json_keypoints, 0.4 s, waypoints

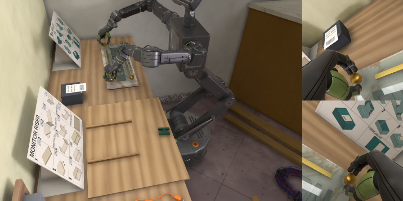R 520 -409 64, -1 0 -100, 100 -1 -1, 29, tips 15 25 124, 24 69 125, 6 69 125, -10 40 66, -21 39 60. L 513 63 64, 0 -1 -100, -99 -16 0, 29, tips 15 -25 125, 24 -69 125, 6 -69 126, -10 -40 66, -22 -39 59. Base. Camera 559 1370 984, -17 -74 -65, -98 21 1
{"right": {"points": [520.8, -409.2, 184.3, 495.2, -408.4, 64.5, 544.4, -408.9, 64.1], "thumb": [15.3, 24.8, 124.0], "index": [23.9, 69.0, 125.2], "middle": [6.0, 68.9, 125.3], "ring": [-9.8, 40.0, 66.0], "little": [-21.4, 38.8, 59.7]}, "left": {"points": [512.8, 63.9, 184.3, 488.7, 58.7, 64.3, 537.5, 66.5, 64.3], "thumb": [15.2, -24.6, 124.6], "index": [23.7, -69.0, 125.0], "middle": [6.2, -69.0, 125.8], "ring": [-9.7, -40.2, 66.2], "little": [-21.6, -38.6, 59.2]}, "base": [0.0, 0.0, 0.000]}

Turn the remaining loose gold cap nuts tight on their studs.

{"right": {"points": [520.9, -409.5, 185.5, 500.1, -423.4, 65.6, 540.6, -395.7, 65.4], "thumb": [15.4, 25.2, 124.0], "index": [23.8, 68.2, 125.2], "middle": [6.0, 68.2, 125.3], "ring": [-9.9, 39.5, 65.2], "little": [-21.2, 38.8, 59.8]}, "left": {"points": [512.6, 63.1, 184.3, 496.0, 45.1, 64.3, 531.5, 79.7, 64.4], "thumb": [15.0, -24.7, 124.6], "middle": [6.1, -68.8, 125.8], "ring": [-9.8, -40.3, 65.7], "little": [-21.2, -38.8, 58.6]}, "base": [0.1, 0.0, 0.000]}
